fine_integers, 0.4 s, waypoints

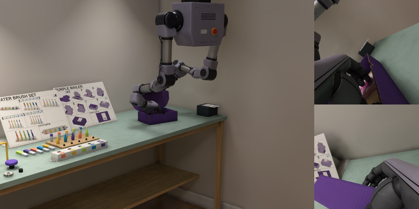R 441 -56 203, -25 76 -60, 96 9 -28, 52, tips 18 8 125, 23 75 125, 5 76 125, -13 76 122, -34 76 109. L 333 65 50, 22 -42 -88, 19 91 -38, 44, tips 15 -18 124, 23 -78 125, 5 -78 125, -14 -78 122, -35 -79 110. Base. Camera -1883 1851 693, 76 -62 -19, -63 -78 0
44131,-5572,20328,-16358,-15667,-4897,5182,1810,847,12453,2303,7506,12510,500,7550,12515,-1335,7585,12183,-3408,7566,10895,33291,6477,4955,2020,28106,-5988,4444,1532,-1817,12389,2326,-7761,12546,500,-7761,12518,-1352,-7771,12175,-3470,-7870,10960,0,0,0

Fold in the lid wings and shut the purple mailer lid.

44384,-6060,18892,-16353,-15707,-4905,2758,1647,3109,12158,2299,6766,12410,500,7385,12419,-1350,7252,12182,-3333,7388,10896,33058,6579,4315,2001,28148,-6120,6650,1823,423,12389,2284,-7723,12543,500,-7742,12513,-1316,-7769,12177,-3468,-7884,10959,-13,16,0
